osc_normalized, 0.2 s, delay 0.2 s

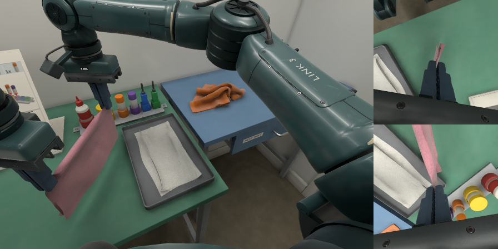R 542 -7 163, 0 -2 -100, 52 86 -1, 2. L 348 111 165, -1 0 -100, 53 85 0, 2. Base. Head -25 42. Camera 105 -35 436, 67 -31 -67, -42 -91 0

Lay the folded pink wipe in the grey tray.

[0.047, -0.004, 0.001, 0.000, 0.003, 0.220, 0.99, -0.019, -0.191, -0.003, 0.002, -0.005, 0.232, 1.00, 0.000, 0.000, 0.000, 0.000, 0.000]
